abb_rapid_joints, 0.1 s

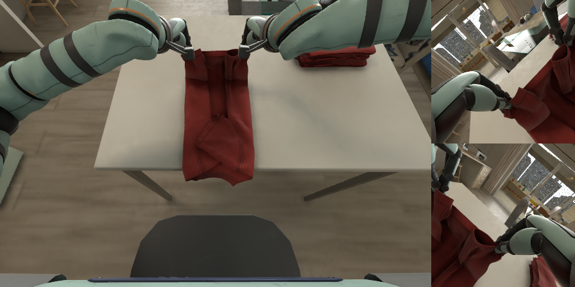R joints 107 58 -99 112 55 -59 115, 588 -77 146, 22 18 -96, 96 14 24, 0, tips 12 39 105, 18 43 106, 3 39 105. L joints 69 47 -49 111 59 -87 92, 587 73 144, 21 -17 -96, -96 14 -24, 0, tips 13 -40 104, 19 -43 106, 4 -36 103. Torso joints 184. Base. Head 0 54. Camera 168 0 498, 41 0 -91, 0 -100 0
T_ROB_R: MoveAbsJ [106.8,57.7,-98.7,111.9,54.7,-59.1,115.0], vmax, fine, tool0;
T_ROB_R: g_MoveTo 0.0;
T_ROB_R: Set_thumb [12.5,38.5,104.8];
T_ROB_R: Set_index [18.4,43.1,105.8];
T_ROB_R: Set_middle [3.0,39.2,105.3];
T_ROB_L: MoveAbsJ [68.8,46.8,-49.2,111.1,58.8,-87.4,91.5], vmax, fine, tool0;
T_ROB_L: g_MoveTo 0.0;
T_ROB_L: Set_thumb [13.0,-40.1,104.4];
T_ROB_L: Set_index [19.2,-43.2,105.9];
T_ROB_L: Set_middle [3.7,-36.4,102.6];
Set_torso [183.8];
Set_base [0.0,0.0,0.0];
Set_head [-0.1,53.9];

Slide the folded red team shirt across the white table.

T_ROB_R: Set_thumb [20.4,81.3,75.8];
T_ROB_R: Set_index [13.7,13.0,86.8];
T_ROB_R: Set_middle [5.0,24.3,95.5];
T_ROB_L: Set_thumb [20.1,-80.9,76.4];
T_ROB_L: Set_index [13.3,-12.7,86.0];
T_ROB_L: Set_middle [4.5,-26.6,96.2];
Set_base [-10.5,0.1,0.0];
